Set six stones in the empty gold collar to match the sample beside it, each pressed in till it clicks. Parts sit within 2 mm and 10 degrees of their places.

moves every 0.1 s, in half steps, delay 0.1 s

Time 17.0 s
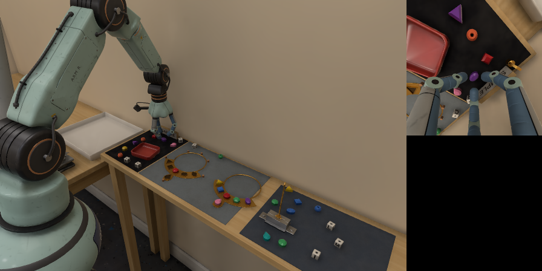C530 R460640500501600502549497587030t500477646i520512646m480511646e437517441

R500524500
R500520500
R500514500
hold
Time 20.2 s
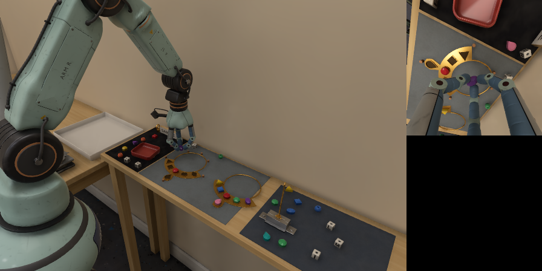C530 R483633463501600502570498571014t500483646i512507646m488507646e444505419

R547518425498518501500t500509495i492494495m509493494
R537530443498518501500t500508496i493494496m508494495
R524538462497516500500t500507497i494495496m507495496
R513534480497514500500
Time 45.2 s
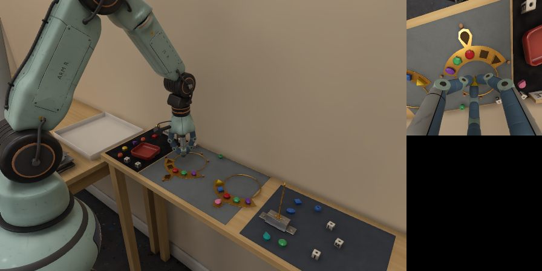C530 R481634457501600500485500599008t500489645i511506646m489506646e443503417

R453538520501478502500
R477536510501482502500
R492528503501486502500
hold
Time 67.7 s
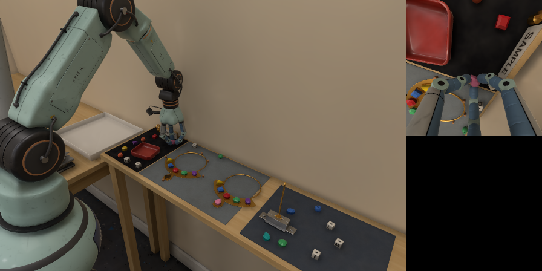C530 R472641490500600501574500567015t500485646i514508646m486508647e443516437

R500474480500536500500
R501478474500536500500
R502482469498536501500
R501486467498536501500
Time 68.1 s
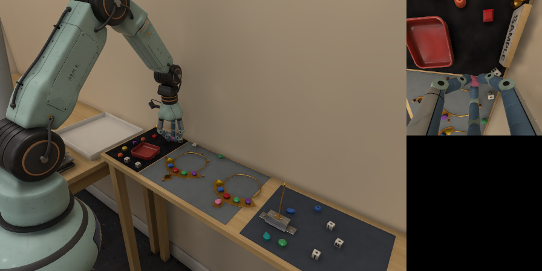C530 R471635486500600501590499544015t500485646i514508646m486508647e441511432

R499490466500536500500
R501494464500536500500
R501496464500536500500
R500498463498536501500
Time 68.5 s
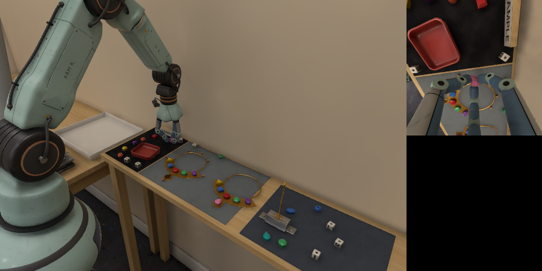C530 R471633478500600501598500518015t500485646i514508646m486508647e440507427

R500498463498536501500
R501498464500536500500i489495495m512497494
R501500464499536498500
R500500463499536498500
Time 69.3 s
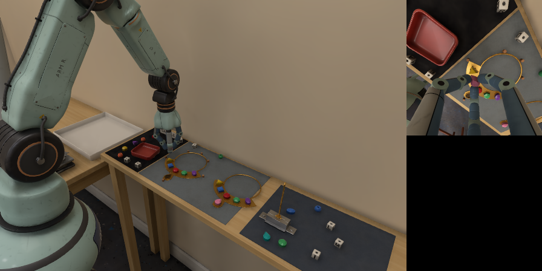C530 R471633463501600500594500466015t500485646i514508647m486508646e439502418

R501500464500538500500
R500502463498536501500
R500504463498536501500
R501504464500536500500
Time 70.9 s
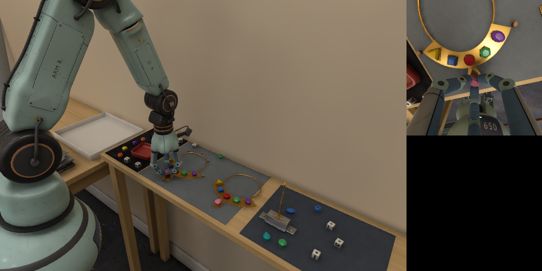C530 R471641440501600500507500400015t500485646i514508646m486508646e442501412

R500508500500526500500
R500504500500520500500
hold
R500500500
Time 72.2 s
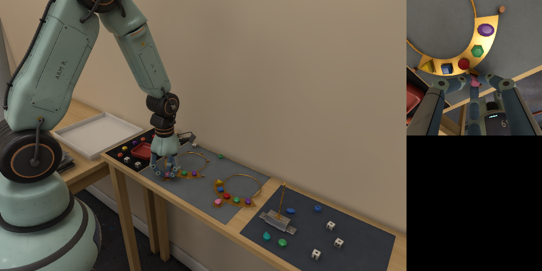C530 R471643440499600498482497402015t500485647i514508646m486508646e444503414

R500508500m512497494
R500508500m513496494
hold
Rt500506498m514496494
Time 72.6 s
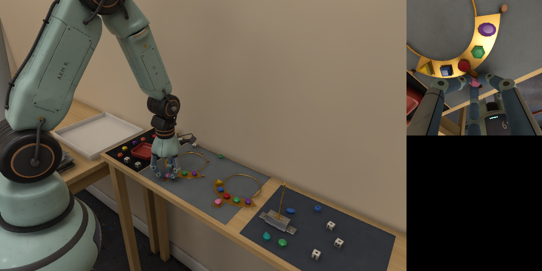C530 R471645440499600497482497402015t500485646i513508646m486508646e445504415

Rt500507497i485494492m515495492
Ri484494492m516495492
Rt500507497
hold
Rt500505497i488495494m512496494
Rt500502499i496498498m504499498
Rt500499500i501500500m499501500
Rt500497500i503502500m497502500
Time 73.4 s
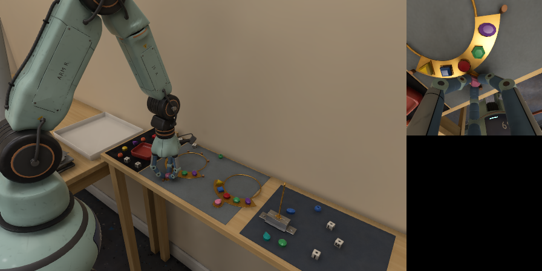C530 R471645440499600498482497402016t500485646i514509646m486508646e445504415

Rt500496500
hold
hold
R500494500i501501500
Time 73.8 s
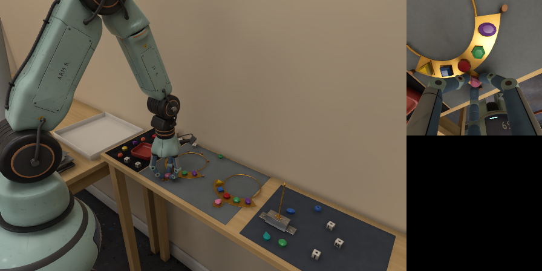C530 R471645440499600498482497402021t500482645i516510646m483510646e445504415

R500486500t500502501i497498500m503498500
R500480500503500498500
R500480500506500498500t500503501m503498501
R502486499t500504500i497498500m504498500
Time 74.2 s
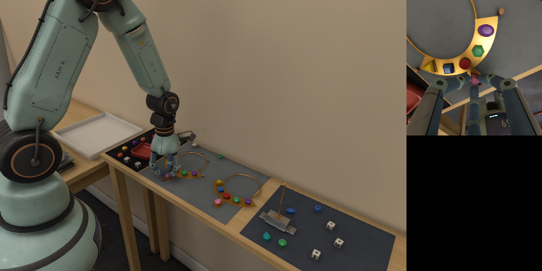C530 R471642441500600499482499402017t500484646i514509646m485509646e444502414

R503492500t500505500i497498500m504498500
Rt500505500i497498501m505497500
R500498503t500505500i497498500m504497500
Rt500505500i496497500m504497500
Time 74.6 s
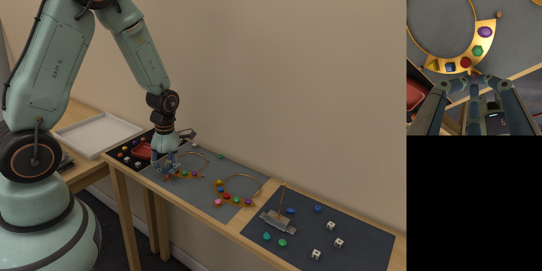C530 R472640441500600500482500402008t500489647i511507647m489506647e442501412

R500500500t500505500i495497500m505497500
Rt500505500m505498500
R500502500i495497500m505498500
R500504500t500505498i495497497m506497497
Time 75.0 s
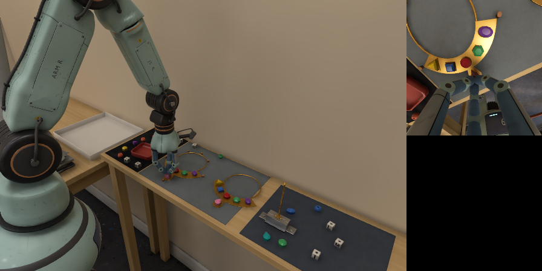C530 R471640441500600500482500402000t500493647i508505647m493504648e442501412

R500504500t500506497i493496496m507495496
R500506500i494496496m506496496
R500510500m507495496
R500518500
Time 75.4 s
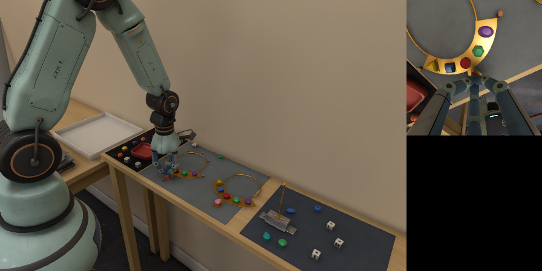C530 R471641441500600500482500402000t500494647i507504647m494504647e443501413

R500526500i493496497
R501536502m506497497
R501542502i493497497
R500544503t500508496i490495496m509496497
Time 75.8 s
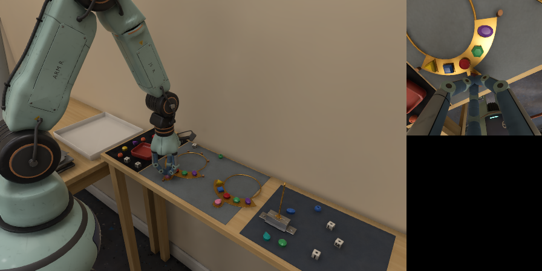C530 R471642440500600500482500402000t500493648i507503647m494503646e444502413

R502502503m509496497
R502502503500500500500t500509496i490495496m509495497
Rm510494495
hold
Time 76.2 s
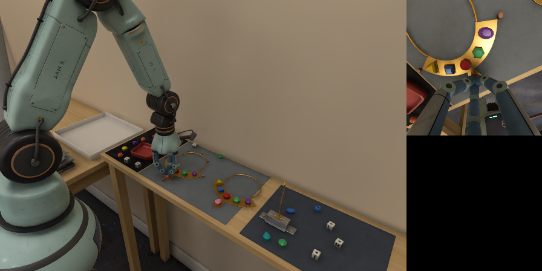C530 R472641441500600500482500402000t500494647i507504648m494504647e443502413

Rm509495495
R500504500
R500502500
R500500500t500508496
R500498500t500507496m508496496
R500484500t500501497i496498496m503499497
R502462499t500488499i508505499m491506499
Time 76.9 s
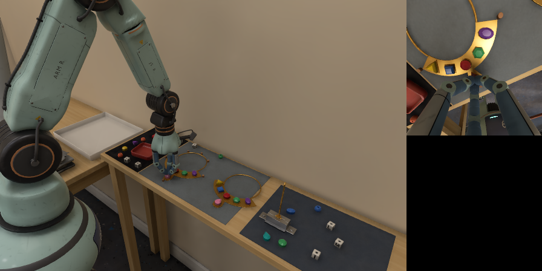C530 R472641441500600500482500402000t500494648i507504648m494504647e443502413

R508440481t500477500i518511500m481512500
R520428460t500477500i519512500m480512500
R532436436t500486500
R545452417498500501500i507504500m493504500
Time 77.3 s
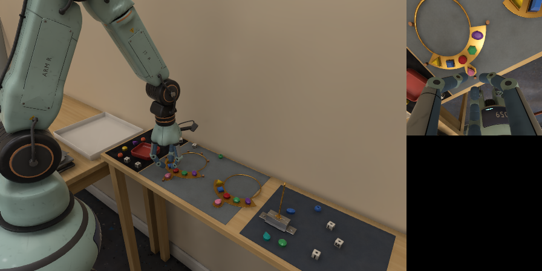C530 R474630437501600500482501402032t500474647i520512647m480513647e436496404

R549470409m497501500
R550478410
R545482417
R537488430t500501500m500499500
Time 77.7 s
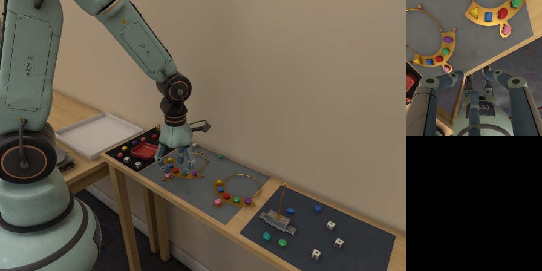C530 R484621418500600501482501402046t500469647i526516647m473516646e432492395

R527492450
R518494467i500499500
R508496484
R504500495
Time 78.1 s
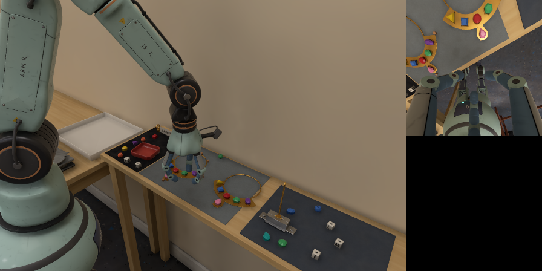C530 R489619406500600500482500402045t500470647i526516647m473515646e433492392

hold
hold
hold
hold
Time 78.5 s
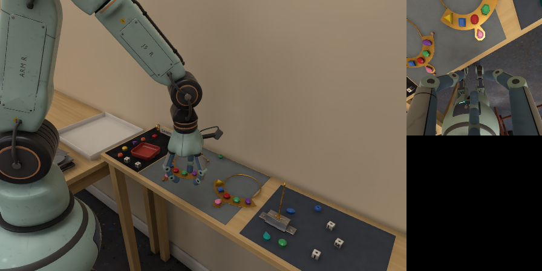C530 R490619405500600500482500402045t500470647i526515647m473515646e433492392

hold
hold
hold
hold
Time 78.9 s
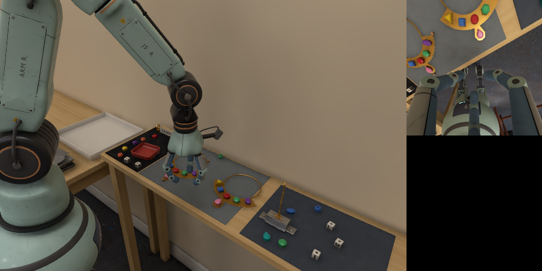C530 R490619405500600500482500402045t500470647i526515647m473515646e433492392

hold
hold
hold
hold
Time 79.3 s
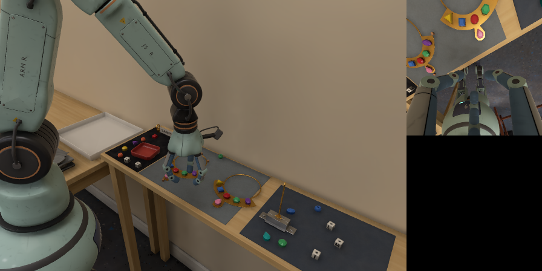C530 R490619405500600500482500402045t500470647i526515647m473515646e433492392

done
